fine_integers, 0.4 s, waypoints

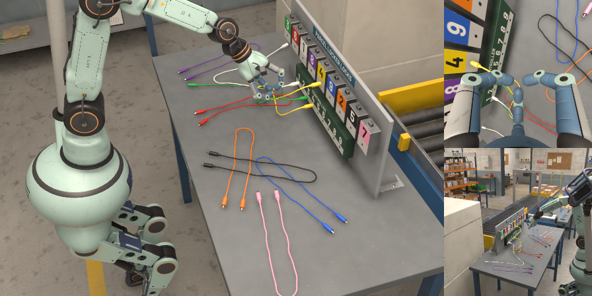R 521 -105 1055, 52 -27 -81, -79 23 -57, 17, tips 0 -16 132, 14 9 132, -14 9 132. Base. Camera 71 -1322 2088, 16 70 -70, 96 -28 -6
52129,-10486,105478,-16176,22325,-7920,1725,0,-1636,13224,1429,854,13217,-1440,878,13236,0,0,0

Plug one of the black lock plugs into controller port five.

46079,-11344,101522,-11337,27271,-3334,1704,0,-1676,13267,1487,875,13222,-1481,928,13251,16,-2,0
